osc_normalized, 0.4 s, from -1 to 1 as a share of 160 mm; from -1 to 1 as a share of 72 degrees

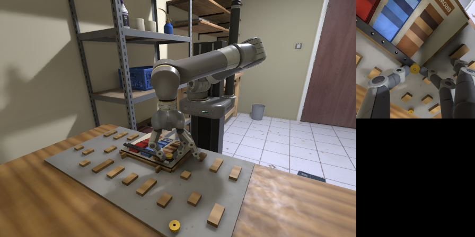R 585 138 71, 1 0 -100, -63 78 0, 21, tips 0 -26 176, 30 95 176, 0 19 178, -30 95 177. Base. Camera 1014 457 408, -79 -51 -35, -53 85 -3

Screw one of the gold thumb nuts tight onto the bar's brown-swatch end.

[0.001, -0.002, 0.059, 0.000, 0.002, 0.007, 0.66, 0.000, -0.018, 0.002, 0.000, 0.027, -0.011, 0.000, 0.034, -0.001, 0.000, 0.032, -0.016, 0.000, 0.000, 0.000]
